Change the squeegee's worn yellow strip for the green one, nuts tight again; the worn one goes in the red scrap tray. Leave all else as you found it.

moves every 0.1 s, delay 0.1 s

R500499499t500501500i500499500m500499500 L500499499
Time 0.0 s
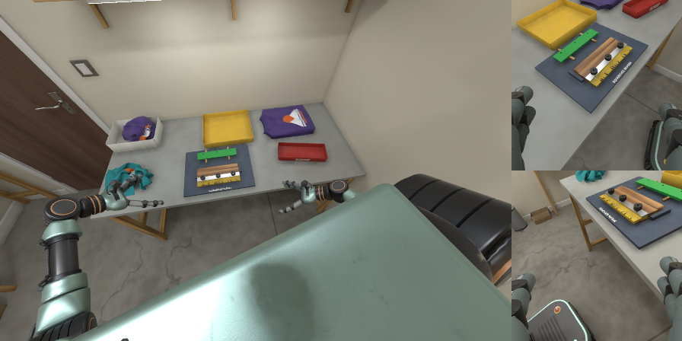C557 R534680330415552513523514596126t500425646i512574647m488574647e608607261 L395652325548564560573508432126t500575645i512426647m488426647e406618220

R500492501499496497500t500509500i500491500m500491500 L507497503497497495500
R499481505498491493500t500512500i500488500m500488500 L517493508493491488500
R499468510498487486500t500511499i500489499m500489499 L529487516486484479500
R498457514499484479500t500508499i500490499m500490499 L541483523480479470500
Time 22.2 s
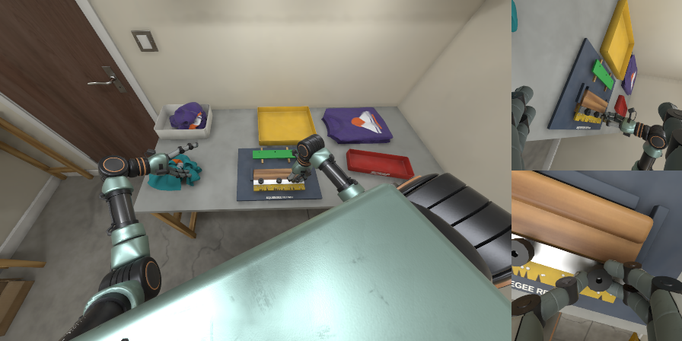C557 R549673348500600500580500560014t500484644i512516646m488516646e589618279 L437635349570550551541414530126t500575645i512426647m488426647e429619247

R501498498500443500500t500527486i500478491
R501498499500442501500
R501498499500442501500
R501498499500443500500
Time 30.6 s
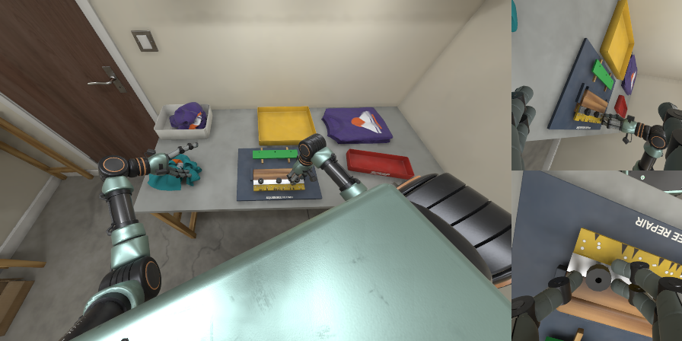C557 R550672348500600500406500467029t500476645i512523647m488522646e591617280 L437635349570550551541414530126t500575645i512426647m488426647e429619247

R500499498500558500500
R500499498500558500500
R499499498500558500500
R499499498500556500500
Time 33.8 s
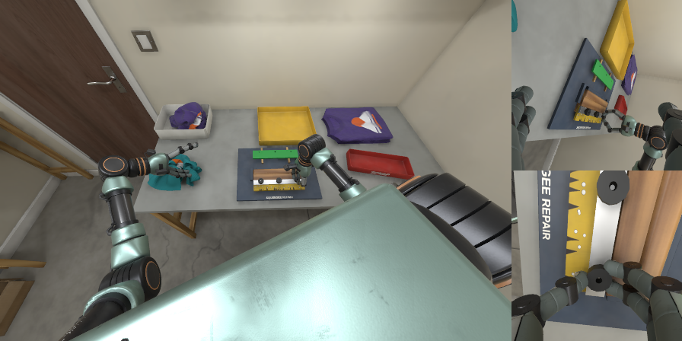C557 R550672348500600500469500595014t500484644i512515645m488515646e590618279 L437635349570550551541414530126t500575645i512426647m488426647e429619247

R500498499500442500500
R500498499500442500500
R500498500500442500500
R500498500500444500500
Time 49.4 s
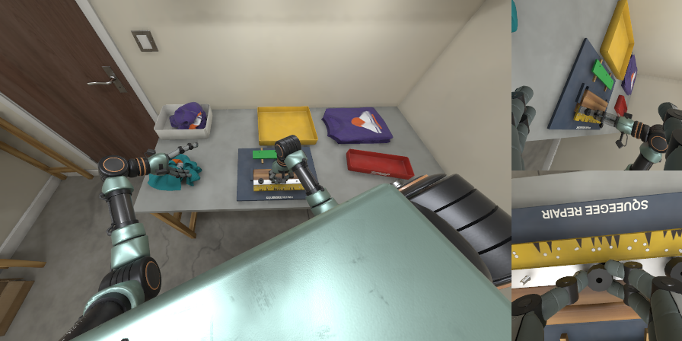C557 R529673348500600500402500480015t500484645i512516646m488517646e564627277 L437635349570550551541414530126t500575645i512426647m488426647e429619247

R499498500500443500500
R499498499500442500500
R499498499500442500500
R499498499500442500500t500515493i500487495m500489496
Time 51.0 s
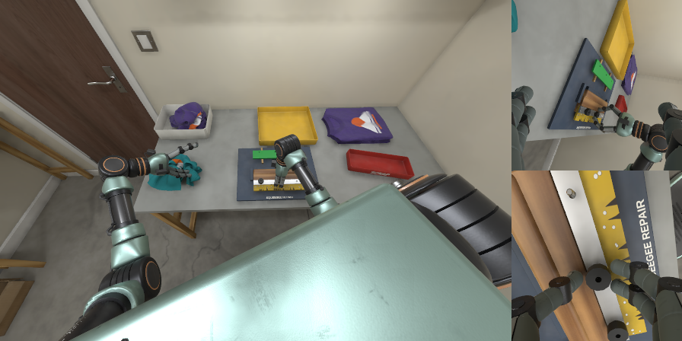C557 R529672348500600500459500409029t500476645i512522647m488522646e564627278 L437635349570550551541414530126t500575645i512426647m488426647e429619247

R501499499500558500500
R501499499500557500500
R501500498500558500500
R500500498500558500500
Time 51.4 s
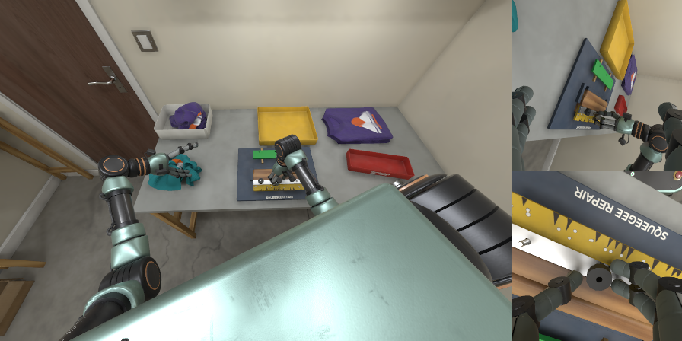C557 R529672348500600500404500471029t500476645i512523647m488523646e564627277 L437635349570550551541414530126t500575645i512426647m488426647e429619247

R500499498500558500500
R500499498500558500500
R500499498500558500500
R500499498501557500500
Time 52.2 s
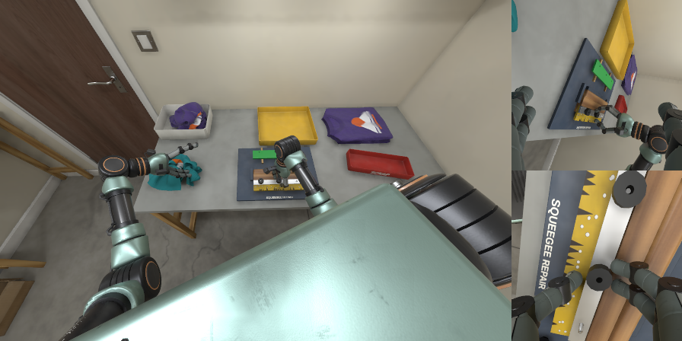C557 R529673347500600500474500597029t500476645i512523647m488523646e564627277 L437635349570550551541414530126t500575645i512426647m488426647e429619248

R499499499500558500500
R499499500500558500500
R500499500501556500500
R500499500501557500500
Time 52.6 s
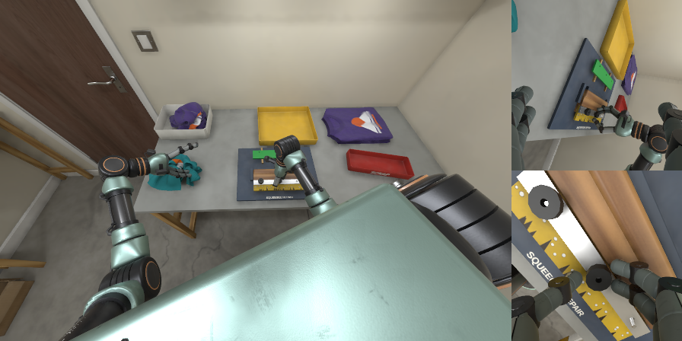C557 R528673347500600499556500583029t500476645i512523647m488523646e563627277 L437635349570550551541414530126t500575645i512426647m488426647e429619247

R500499499500557500500
R499499500500557500500
R500499500500557500500
R500499500500558500500
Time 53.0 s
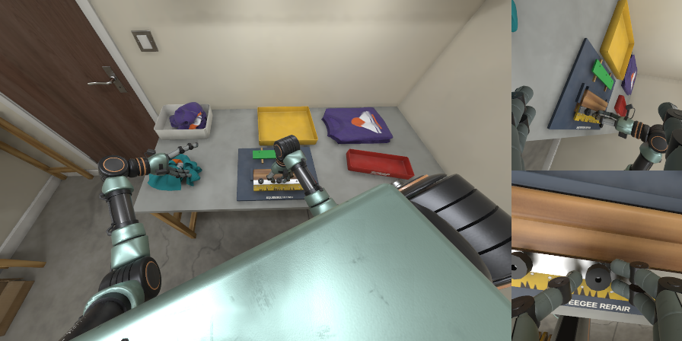C557 R528673348500600500599500512029t500476645i512523647m488523646e563627277 L437635349570550551541414530126t500575645i512426647m488426647e429619247

R501500500500557500500t500505500i500495500m500496500
R501500500501557500500
R501499500501547500500i500495500
R500499499500525500500t500504500i500496500m500496500
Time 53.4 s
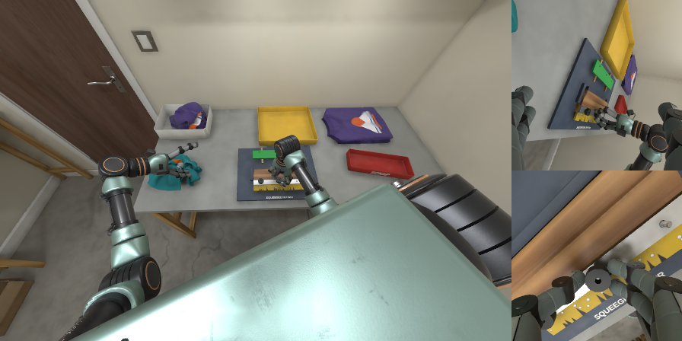C557 R528673348500600500571500430021t500480645i512518647m488519646e564627277 L437635349570550551541414530126t500575645i512426647m488426647e429619247

R500499499t500505499i500496499
Rt500518493i500487495m500488496
R500499499500489500500t500528485i500478490m500480491
R500499498500467500500
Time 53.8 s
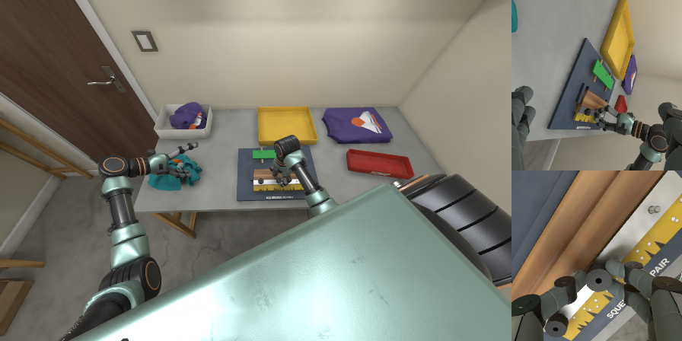C557 R528673348500600500571500430016t500483645i512517646m488516646e563627277 L437635349570550551541414530126t500575645i512426647m488426647e429619247

R500498498500450500500t500522490i500481493m500485494
R500498498500444500500i500481493m500485494
R500498498500443500500t500526486i500477490m500481492
R501498498501443500500t500524489i500480492m500483494
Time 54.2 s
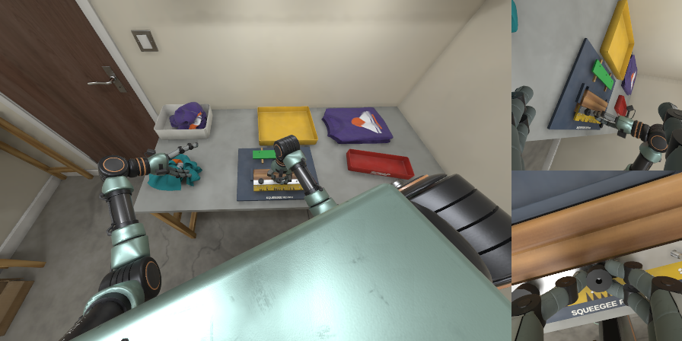C557 R528673348500600500600500500015t500483645i512516646m488516645e563627277 L437635349570550551541414530126t500575645i512426647m488426647e429619247

R501498498500442500500t500520491i500483493m500486495
R501498498500443500500
R501498498500443501500t500522490i500482493m500485494
R501498498500443501500t500518492i500484494m500488495
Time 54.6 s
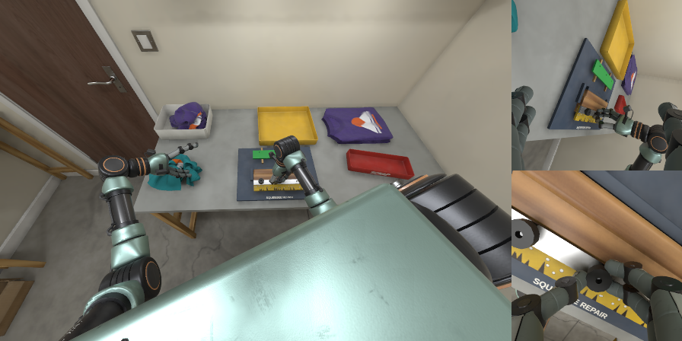C557 R528673347500600500572500569016t500483645i512516646m488516646e563627277 L437635349570550551541414530126t500575645i512426647m488426647e429619247

R501498498500443500500i500485494
R501498499500443500500m500488496
R501498499500442500500
R501498499500443500500
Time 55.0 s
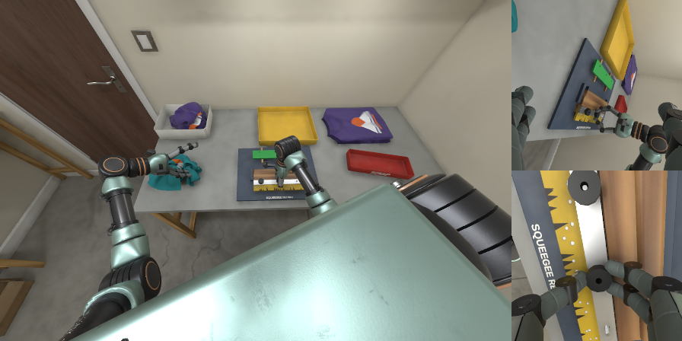C557 R529673347500600500497500600016t500483645i512517646m488516646e564627277 L437635349570550551541414530126t500575645i512426647m488426647e429619247

R501498499500442500500t500517493
R501498500500442500500
R501498500500442500500m500488496
R501498500500443500500i500485495m500489496
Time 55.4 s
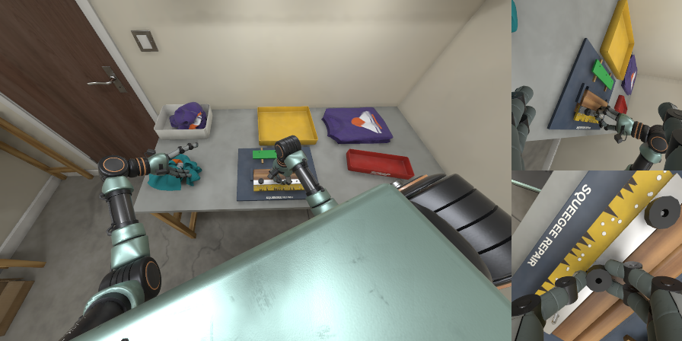C557 R529673347500600500416500554016t500483645i512517646m488516646e564627277 L437635349570550551541414530126t500575645i512426647m488426647e429619247

R501498500500442500500t500517493i500486495
R500498500500443500500t500516493
R500498500500442500500m500490496
R500498500500442500500t500515494i500486495
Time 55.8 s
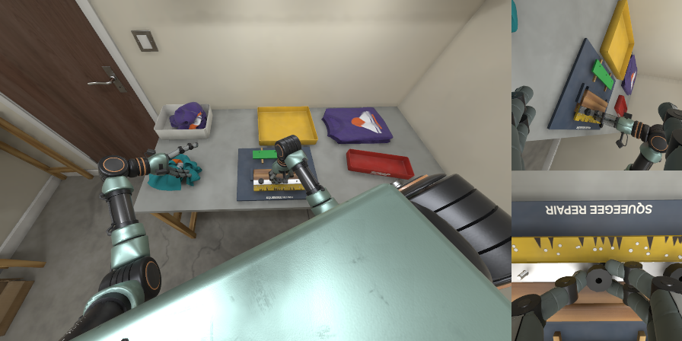C557 R529673348500600500402500482016t500483645i512517647m488516646e564627277 L437635349570550551541414530126t500575645i512426647m488426647e429619247

R499498500500443500500
R499498500501443500500
R499498499501442500500
R499498499500443500500t500510496i500491497m500494498
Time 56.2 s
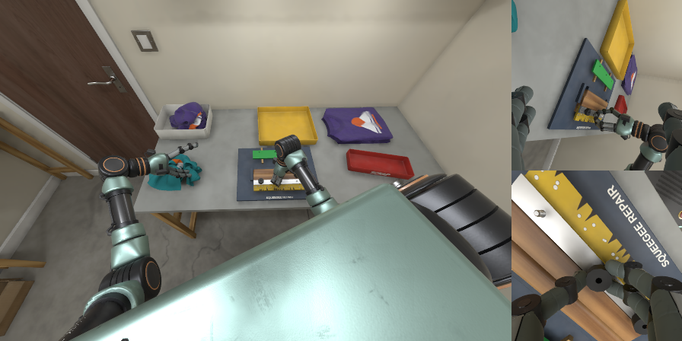C557 R529673348500600500458500409016t500483645i512517647m488516646e564627277 L437635349570550551541414530126t500575645i512426647m488426647e429619247

R499498499500442500500t500502499i500498499m500498499
R499498499500448500500t500499500i500501500m500501500
R499498499500468500500t500498500i500502500m500502500
R500499499500494500500t500497500i500503500m500504500
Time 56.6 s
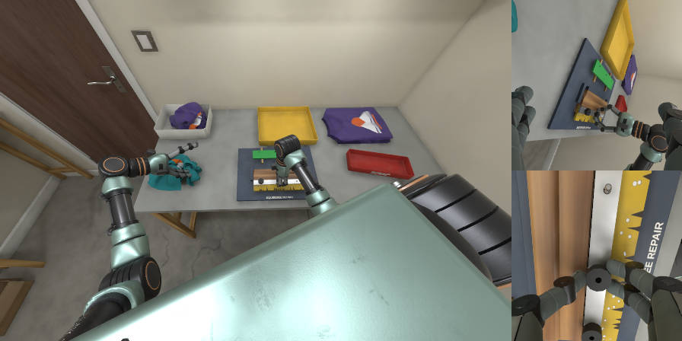C557 R528672348500600500524500403019t500481645i512519647m488517646e564627278 L437635349570550551541414530126t500575645i512426647m488426647e429619247

R501499499500525500500t500496500i500503500m500504500
R502499499500546500500i500503500
R502499499500556500500m500502500
R501500498500557500500t500499500
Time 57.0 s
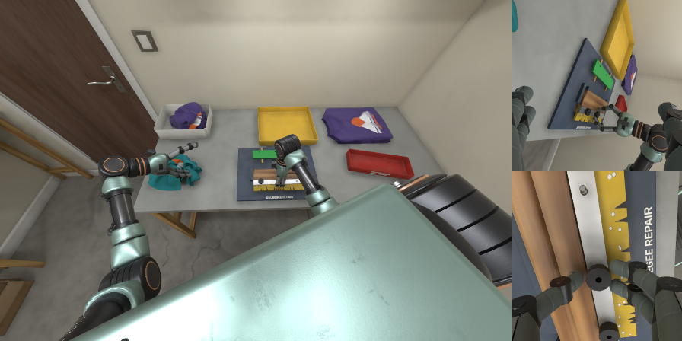C557 R529672348500600500470500405027t500477645i512522647m488521646e564627278 L437635349570550551541414530126t500575645i512426647m488426647e429619247

R501499498500557500500t500499500m500501500
R500499498500557500500
R501499499500558500500
R500499498500557500500
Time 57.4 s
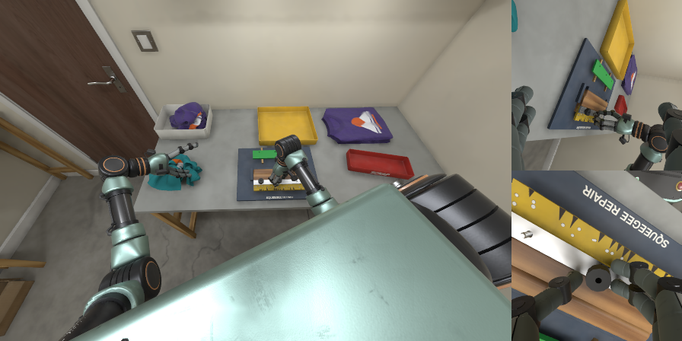C557 R529672348500600500413500450029t500476645i512523647m488522646e564627278 L437635349570550551541414530126t500575645i512426647m488426647e429619247

R500499498500557500500m500501500
R500499498500557500500
R500499498500558500500
R500499498500557500500
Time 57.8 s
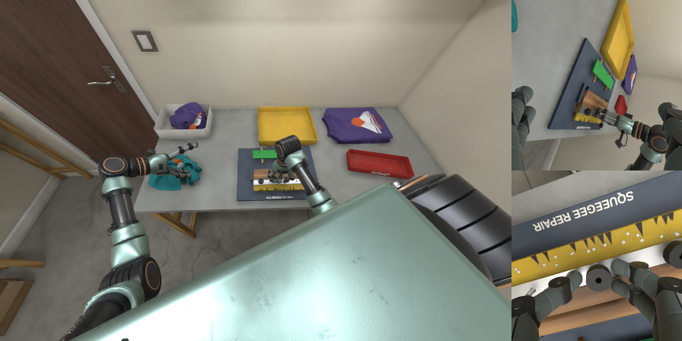C557 R529672347500600500410500543029t500476645i512523647m488523646e564627277 L437635349570550551541414530126t500575645i512426647m488426647e429619247

R500499498500556500500
R500499499500557500500
R499499499500558500500
R499499499500558500500
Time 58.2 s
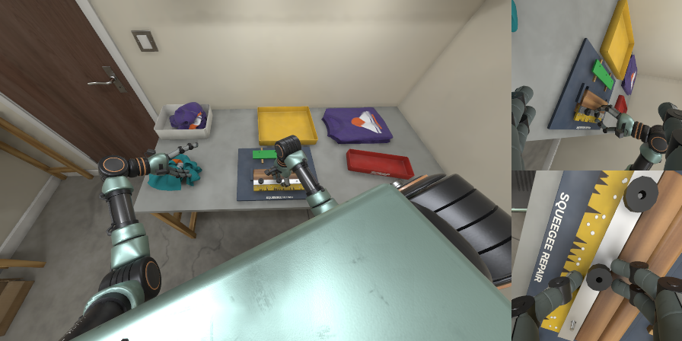C557 R529672347500600500473500596029t500476645i512523647m488523646e564627277 L437635349570550551541414530126t500575645i512426647m488426647e429619247

R499499499500557500500
R499499499500557500500
R499499499500558500500
R500499500500558500500
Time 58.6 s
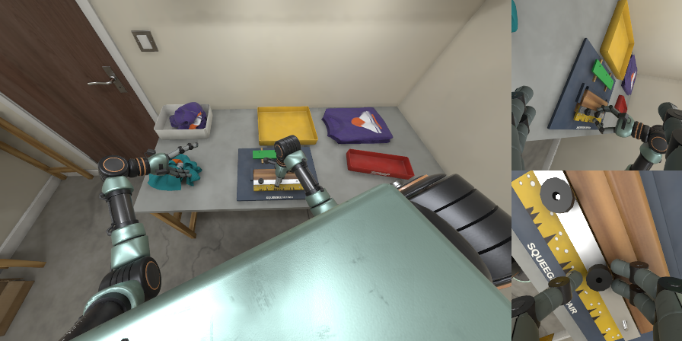C557 R528672347500600499554501584029t500476645i512523647m488523646e564627277 L437635349570550551541414530126t500575645i512426647m488426647e429619247

R500499500500557500500t500505500i500494499m500496500
R500499500500558500500
R499499500500553499500t500505500i500494500m500496500
R500499500500533499500t500504500m500496500
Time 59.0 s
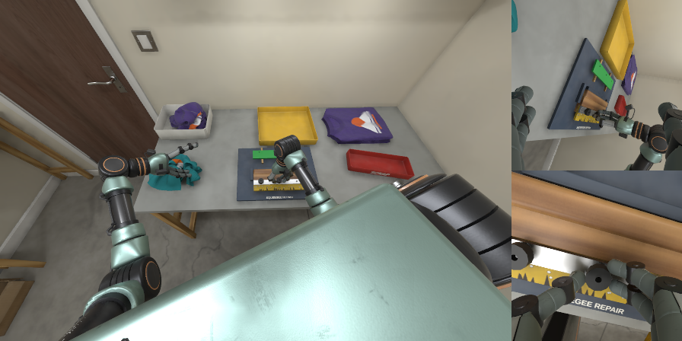C557 R528672348500600500599500517021t500481645i512518647m488520646e563627278 L437635349570550551541414530126t500575645i512426647m488426647e429619247

R500499499500513500500t500501500i500499500m500499500
Rt500514495i500489496m500491497
Rt500524488i500481492m500483493
R500499498500496500500t500521490i500482493m500485494
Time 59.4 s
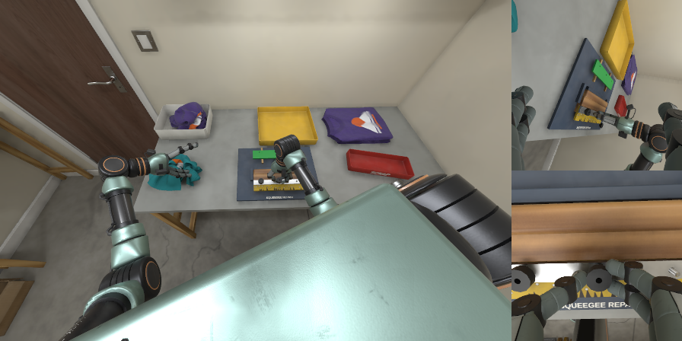C557 R528672348500600500600500505017t500483645i512517647m488517646e563627278 L437635349570550551541414530126t500575645i512426647m488426647e429619247

R501499498501476500500m500486495
R501498498501455500500t500518492i500484494
R501498498500445500500t500521491i500482493m500485495
R501498498500442500500t500520491i500483493m500486495
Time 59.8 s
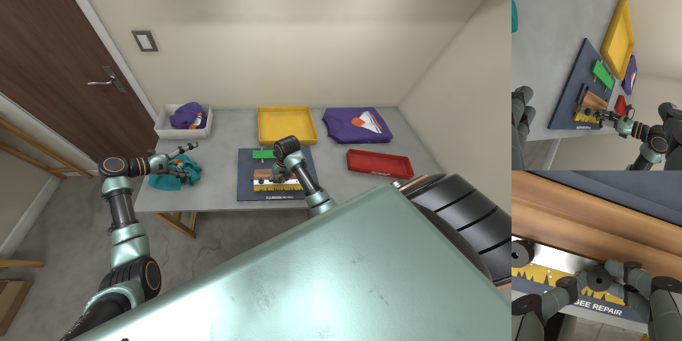C557 R528672347500600500582500557015t500484645i512516646m488516646e563627277 L437635349570550551541414530126t500575645i512426647m488426647e429619247

R501498498500442500500i500482493m500485495
R501499499500443500500i500483493
R502499499500442500500t500515493i500487495m500490496
R502498499500442500500t500515494m500490497
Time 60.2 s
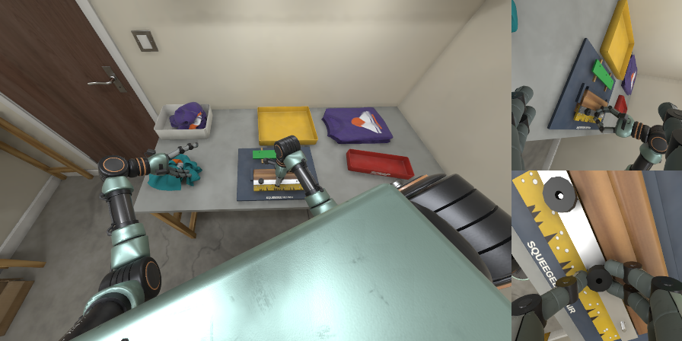C557 R529672347500600500510500599015t500484645i512516646m488516646e564627277 L437635349570550551541414530126t500575645i512426647m488426647e429619247

R501498499500443500500
R501499500500443500500t500517492i500485494m500488495
R501499500500443500500t500514494i500488496m500491497
R501498500500442500500
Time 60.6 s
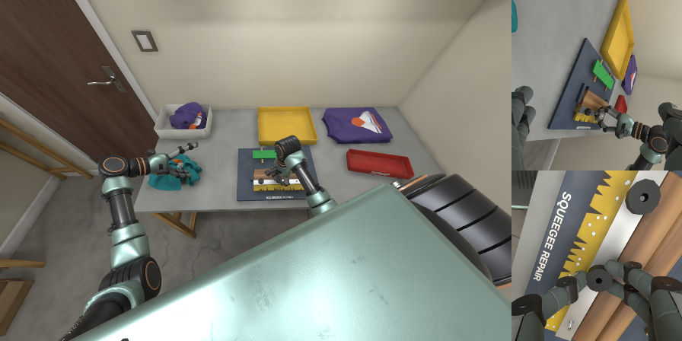C557 R529672347500600500432500573016t500483645i512516646m488516646e564627277 L437635349570550551541414530126t500575645i512426647m488426647e429619247

R501498500500443500500
R501499500500442500500
R500499500500443500500i500487495
R500499500500442500500t500513495i500488496
